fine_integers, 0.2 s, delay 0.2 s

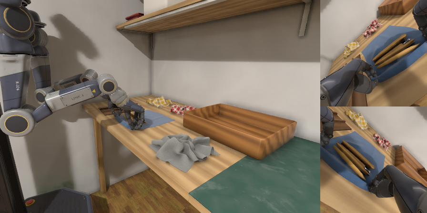R 454 -193 776, 2 0 -100, 98 22 2, 0, tips 14 39 125, 20 50 126, 4 48 126, -13 47 121, -27 49 110. L 422 15 776, 2 0 -100, -100 -7 -2, 0, tips 17 -43 122, 23 -56 125, 6 -54 123, -11 -43 56, -22 -41 51. Base. Camera 226 -893 1070, 44 86 -27, 89 -46 1
45361,-19278,77616,19594,24430,220,0,1411,3928,12548,2001,5027,12555,383,4831,12595,-1290,4741,12142,-2710,4852,10952,42196,1486,77561,-22959,21311,-218,0,1677,-4296,12188,2297,-5597,12478,624,-5409,12341,-1054,-4262,5585,-2184,-4138,5111,0,0,0

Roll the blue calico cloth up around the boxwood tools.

45733,-19256,78845,19600,24421,229,0,1649,6087,11718,1950,3852,12102,455,4215,12256,-1290,4733,12142,-2701,4848,10951,42601,1587,78902,-22965,21308,-207,55,1669,-5098,11831,2183,-4919,12236,525,-4904,12138,-1078,-4289,5545,-2137,-4137,5115,0,-1,0
